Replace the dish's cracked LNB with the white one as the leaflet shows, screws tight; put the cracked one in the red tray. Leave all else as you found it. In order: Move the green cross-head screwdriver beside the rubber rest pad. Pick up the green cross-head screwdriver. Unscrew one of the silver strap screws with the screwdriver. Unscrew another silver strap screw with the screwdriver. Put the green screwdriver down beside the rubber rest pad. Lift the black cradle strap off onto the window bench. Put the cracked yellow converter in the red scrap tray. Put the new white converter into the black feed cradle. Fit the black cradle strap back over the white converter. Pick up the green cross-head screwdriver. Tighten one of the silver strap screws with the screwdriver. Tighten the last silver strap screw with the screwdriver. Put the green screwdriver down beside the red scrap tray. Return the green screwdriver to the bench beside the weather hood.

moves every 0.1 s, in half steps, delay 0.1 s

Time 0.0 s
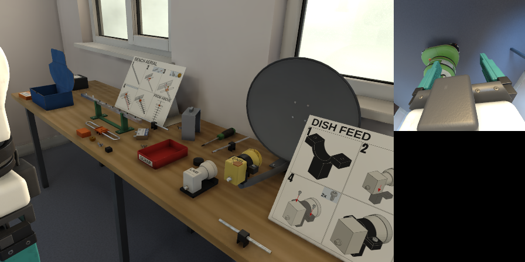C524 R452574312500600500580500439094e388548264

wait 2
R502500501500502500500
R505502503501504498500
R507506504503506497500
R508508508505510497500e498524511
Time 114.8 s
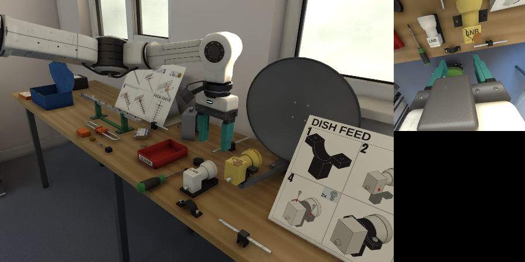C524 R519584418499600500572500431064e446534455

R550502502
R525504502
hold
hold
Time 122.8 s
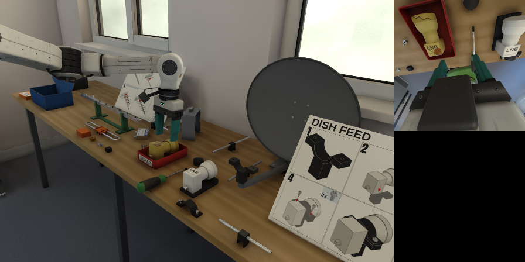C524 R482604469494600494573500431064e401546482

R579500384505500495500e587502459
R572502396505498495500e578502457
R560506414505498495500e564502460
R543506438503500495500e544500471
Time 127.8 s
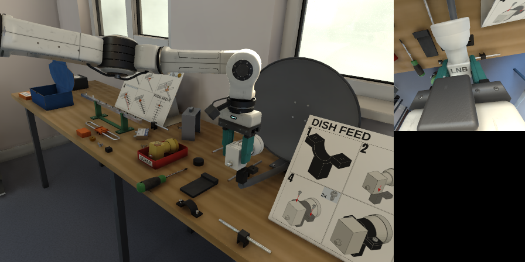C524 R531594418500600500572500430048e453534445

R500538500
R500532500
R500526500
R500518500
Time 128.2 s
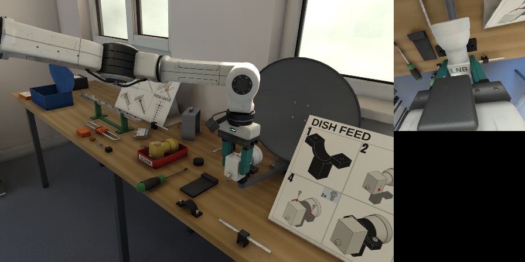C524 R531602418500600500572500430048e453538443

R500510500502500500518
R500502500
hold
hold
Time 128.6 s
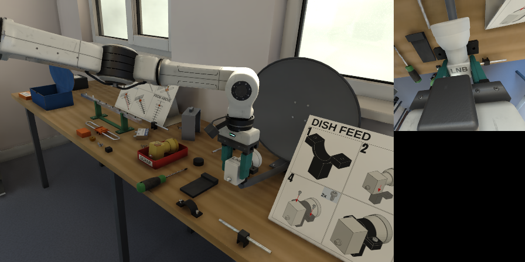C524 R531605419500600501572500430050e452539443

hold
hold
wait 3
R500494500
R500466500
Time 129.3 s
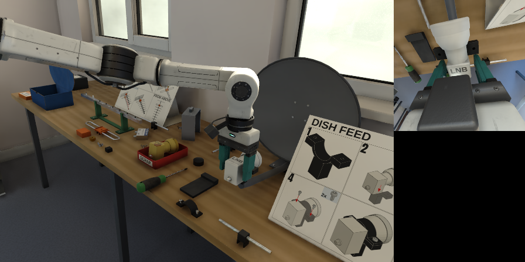C524 R531605418500600501572500430066e452539443

R496436501500500500528
R482418500e489464533
R463416499e484468543
R432432498e463488560
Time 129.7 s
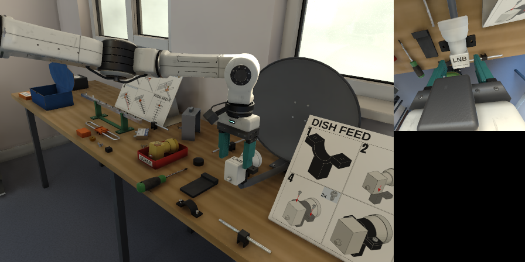C524 R530594418500600501572500430068e452535447

R404460496e445510571
R390500497e434532567
R398534496e434546553
R425576497e445558529
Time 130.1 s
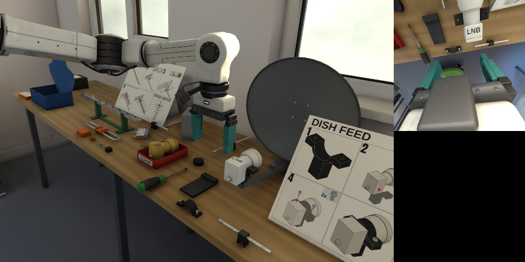C524 R512585418501600501572500430094e441536460

R456606496e461564507
R479618497e471562492
R492612500e480554486
R498586500498500500500e489540486
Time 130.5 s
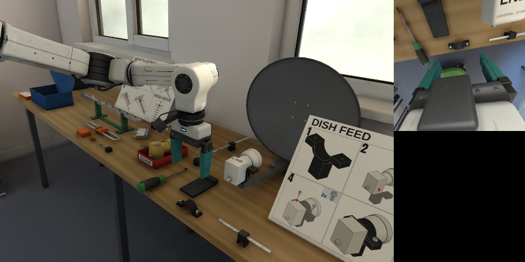C524 R501604417500600501572500431094e432548463

R500556498e493526489
R500526498
R500508498
hold
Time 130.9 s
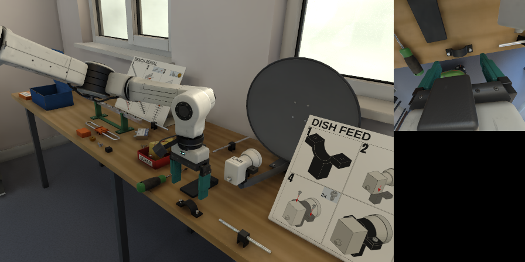C524 R501618417500600500572500430094e431554461

hold
R500528500
R500556500
R498568500500498500500
R500560500
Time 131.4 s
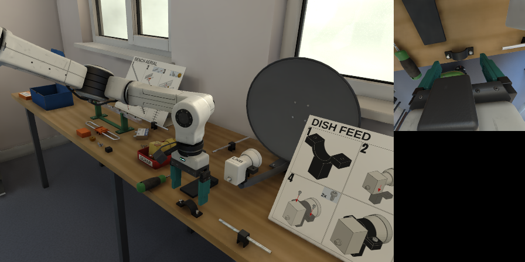C524 R501622417500600500572500431094e430557459

R500544500
R500526500502500500493e501504496
hold
hold
